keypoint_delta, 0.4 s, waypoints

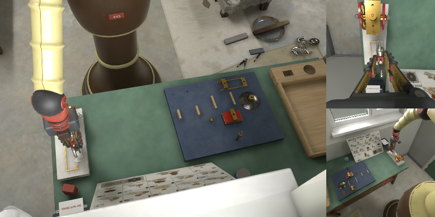R -263 992 411, 1 100 1, 96 -1 29, 24. Camera 1126, 3 88 48, 100 -4 0

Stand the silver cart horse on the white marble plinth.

R473520485509501504488501493
